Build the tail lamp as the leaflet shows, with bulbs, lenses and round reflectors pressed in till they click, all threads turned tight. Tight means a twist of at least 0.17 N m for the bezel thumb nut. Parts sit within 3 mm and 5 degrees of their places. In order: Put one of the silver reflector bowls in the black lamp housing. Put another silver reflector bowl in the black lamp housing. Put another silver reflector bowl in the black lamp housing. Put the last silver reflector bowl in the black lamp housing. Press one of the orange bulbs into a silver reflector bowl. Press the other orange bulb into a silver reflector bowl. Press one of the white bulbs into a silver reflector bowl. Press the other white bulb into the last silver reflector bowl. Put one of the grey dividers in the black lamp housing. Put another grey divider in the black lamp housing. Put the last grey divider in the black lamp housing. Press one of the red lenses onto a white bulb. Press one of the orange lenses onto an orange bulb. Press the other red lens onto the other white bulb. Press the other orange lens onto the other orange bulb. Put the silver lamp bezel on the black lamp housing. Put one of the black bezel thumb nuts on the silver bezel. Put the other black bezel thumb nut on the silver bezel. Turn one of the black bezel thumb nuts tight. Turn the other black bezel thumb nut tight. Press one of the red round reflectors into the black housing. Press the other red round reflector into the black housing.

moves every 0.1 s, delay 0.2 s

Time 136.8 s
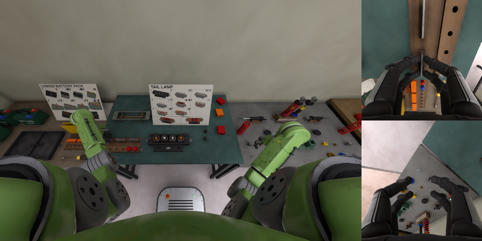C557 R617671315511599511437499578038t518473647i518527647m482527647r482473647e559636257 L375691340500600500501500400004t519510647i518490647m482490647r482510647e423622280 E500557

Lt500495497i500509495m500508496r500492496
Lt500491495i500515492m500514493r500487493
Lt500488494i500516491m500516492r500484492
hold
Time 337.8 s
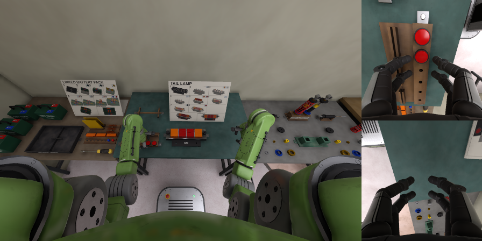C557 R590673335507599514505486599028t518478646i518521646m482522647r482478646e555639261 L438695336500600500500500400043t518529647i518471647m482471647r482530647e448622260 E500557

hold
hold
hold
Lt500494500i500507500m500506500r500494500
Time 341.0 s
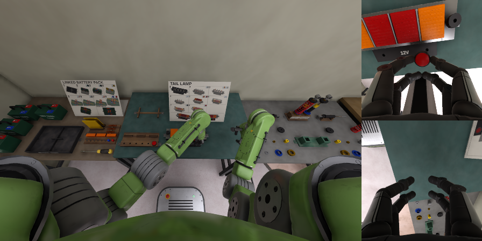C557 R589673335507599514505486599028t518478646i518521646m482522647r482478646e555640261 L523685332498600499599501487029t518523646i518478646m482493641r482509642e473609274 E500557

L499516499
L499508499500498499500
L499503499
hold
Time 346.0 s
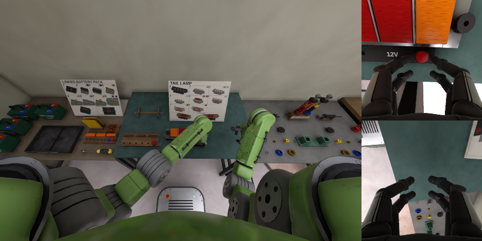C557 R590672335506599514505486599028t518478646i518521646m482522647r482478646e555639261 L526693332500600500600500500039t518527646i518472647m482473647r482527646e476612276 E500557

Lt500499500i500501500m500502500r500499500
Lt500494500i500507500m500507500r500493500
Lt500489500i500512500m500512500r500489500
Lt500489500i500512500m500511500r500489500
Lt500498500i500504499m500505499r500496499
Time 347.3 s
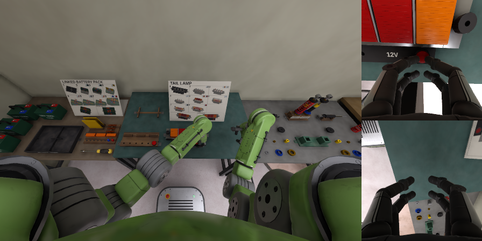C557 R590672335507599514505486599028t518478646i518521646m482522647r482478646e555639261 L526694332500600500600500500009t518512646i518488645m482489646r482512645e476612276 E500557

L495512497t500498500i500502500m500501499r500498500
L494513496t500507504i500491504m500491503r500507503
L493515495t501509505i500490505m500492503r500507503
L499500500500500500500t501510505i500489505
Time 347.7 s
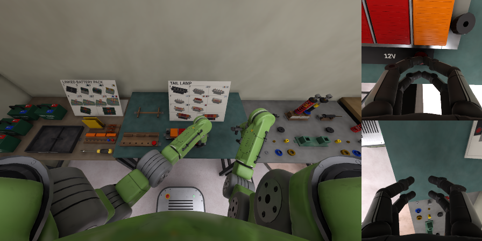C556 R589672335506599514505486599028t518478646i518521646m482522647r482478646e555639262 L526695333501600501600499500000t518507643i518495642m482494644r482507644e476613277 E500557

Lt501512506i500487506
Lt500510504i500488504
Lt500499500i500490504
Lt500496498i500490504
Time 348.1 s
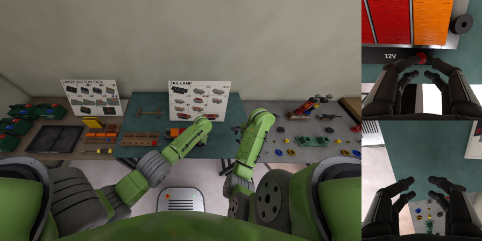C557 R590672335507599514505486599028t518478646i518521646m482522647r482478646e555639262 L527694333501600502600499500012t519518648i518489645m482487647r482513646e476613276 E500557

L498499498t500500498i500485504m500495500r500505500
L497492498499500500500t500508499i500478503m500489500r500511500
L495481499t500514499i500473500m500485500r500515500
L491469500t500511500i500489499
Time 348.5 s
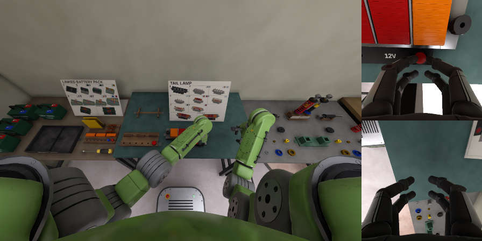C557 R590672335506599514505486599028t518478646i518521646m482522647r482478646e555639261 L527694333501600502600499500015t519516647i518485647m482486647r482514646e476613276 E500557

L478470499i500501498
L456481498i500507499
L439491497499500501500
Re500499501 L433497497e469511479
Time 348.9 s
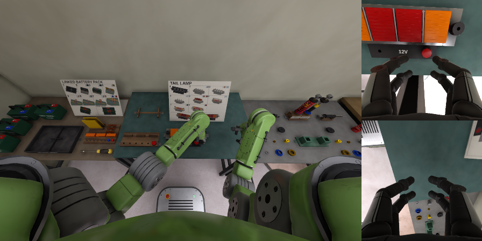C557 R589672334506599514505486599028t518478646i518521646m482522647r482478646e555639261 L519682332502600501600498500047t519530647i518466647m482471647r482529646e472609273 E500557

Re500498501 L432500498499501501500e472519479
L433501498e477514480
L433501498499500501500e481506482
Re500499500 L434501497e485509484
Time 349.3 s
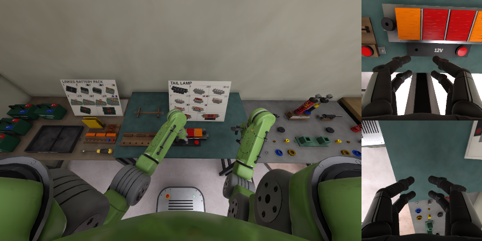C557 R590672335506599514505486599028t518478646i518521646m482522647r482478646e555639261 L492681332501600501600499499044t519530647i518470647m482471647r482529646e459613263 E500557

L437502497e489510487
Re500500500 L445504497e492508492
Re500499500 L457507498500501502500e495507496
L472512498
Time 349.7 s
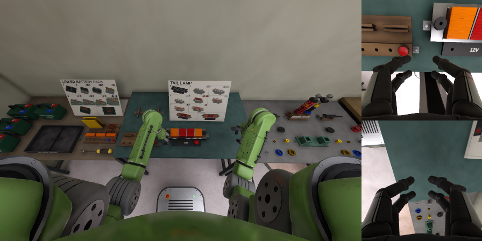C557 R590671335506599514505486599028t518478646i518522646m482522647r482478646e555638261 L464681331502600500600498499044t519530647i518470647m482471647r482529646e451616256 E500557

L484513499
L493509499
L498505499
hold
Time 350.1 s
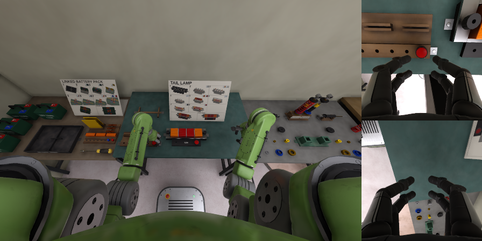C557 R590672335506599514505486599028t518478646i518522646m482522647r482478646e555638261 L453686331500600499600500498044t519530647i518470647m482471647r482529646e450619254 E500557

hold
hold
hold
hold
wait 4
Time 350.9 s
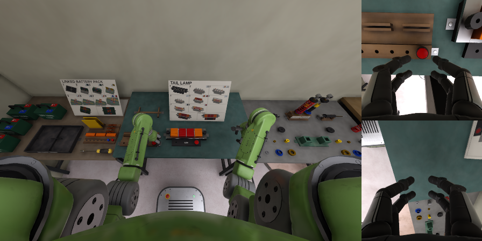C557 R590672335507599514505486599028t518478646i518522646m482522647r482478646e555638261 L453687331500600500600500498044t519530647i518470647m482471647r482529646e450619254 E500557

L500500499
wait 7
L500506499
L500513499
L500518499500499500500
L500520499
L500515499
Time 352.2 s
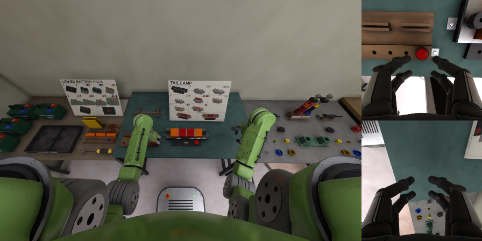C557 R590672335507599514505486599028t518478646i518521646m482522647r482478646e555638261 L453689331500600499600500498044t519530647i518470647m482471647r482529646e450620255 E500557

L500508499
hold
hold
hold
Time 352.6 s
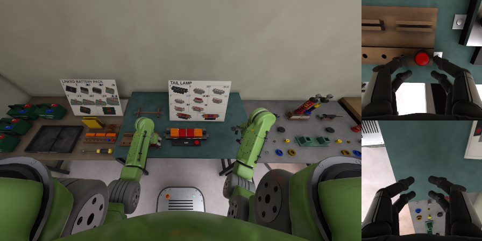C557 R590672335507599514505486599028t518478646i518522646m482522647r482478646e555638261 L453696331500600499600500499044t519530647i518470647m482471647r482529646e450622255 E500557

Li500501500
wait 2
Lt500494500i500506500m500506500r500495500
Lt500488500i500511500m500511500r500489500
Lt500495500i500505500m500504500r500496500
Lt500495498i500507498m500507498r500493498
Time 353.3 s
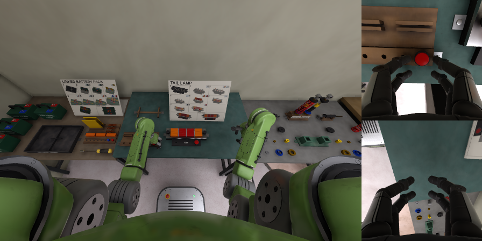C557 R590672335507599514505486599028t518478646i518521646m482522647r482478646e555638261 L453696331499600500600501499042t519529647i518470646m482472647r482528646e450622255 E500557

Lt500492496i500512496m500510496r500490496
Lt500489496i500517495m500515495r500485495
Li500515496
Lt500487497i500516496m500508498r500492498
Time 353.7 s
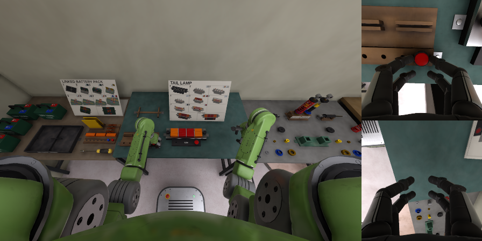C557 R590672335507599514505486599028t518478646i518521646m482522647r482478646e555638261 L454696331500600500600500499030t519523646i518476646m482482645r482519645e450622255 E500557

Lt500491498i500510498m500499501r500502501
Lt500494499i500505499m500493503r500508503
Lt500493498i500508498m500494502r500506502
L499498499t500491497i500511497m500499500r500501500
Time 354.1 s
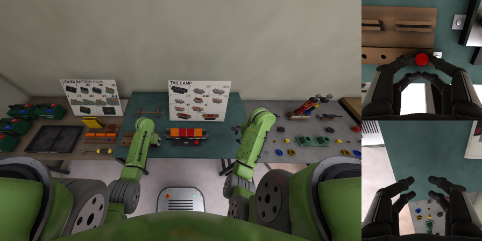C557 R590672335507599514505486599028t518478646i518521646m482522647r482478646e555638261 L454696331500600500600500499029t519522647i518477646m482492642r482508642e450622255 E500557

L499493499t500490497i500512497m500504499r500496499
L500484500t500494498i500507499m500499501r500501501
L500474499m500497501r500503501
L506466499i500508498m500496501
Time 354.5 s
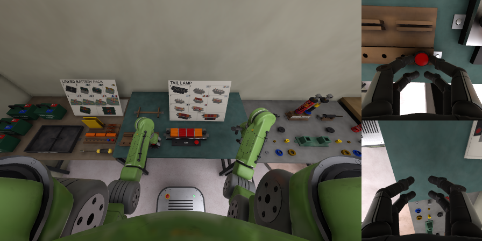C557 R590672335507599514505486599028t518478646i518522646m482522647r482478646e555638261 L453695331500600499600500499029t519522647i518477646m482489643r482512643e450622255 E500557

L518463500i500509497m500498500r500501500
L534471501t500494498i500511496m500501499r500498499
L550485502t500493498i500513496m500504499r500496499
L559496502t500491497i500514495m500505498r500495498
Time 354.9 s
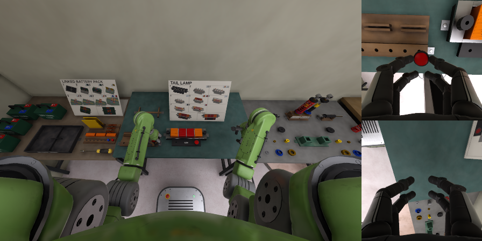C557 R590671335507599514505486599028t518478646i518522646m482522647r482478646e555638261 L457681331500600500600500499029t519521646i518476647m482486644r482515644e450617254 E500557

L561502502t500490497i500515495m500506498r500495498
Re500499500 L552510502t500489496i500517494m500505498r500495498e514504517
L535521500
L518527499t500490497i500513496m500505499r500495499
